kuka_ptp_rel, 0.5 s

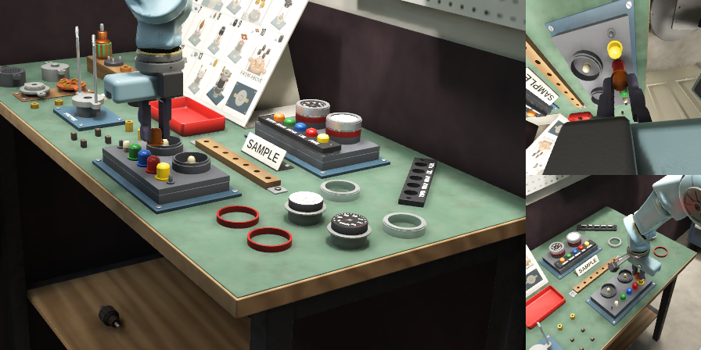R joints -17 24 -32 122 9 45 50, 463 -62 96, 0 0 -100, -100 1 0, 18. Torso joints 502. Camera -80 -1145 496, 52 78 -36, 84 -55 3

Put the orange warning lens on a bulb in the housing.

PTP_REL {A1 -11.74, A2 1.55, A3 1.54, A4 0.54, A5 2.00, A6 -2.41, A7 12.64}
GRIP(14.8)
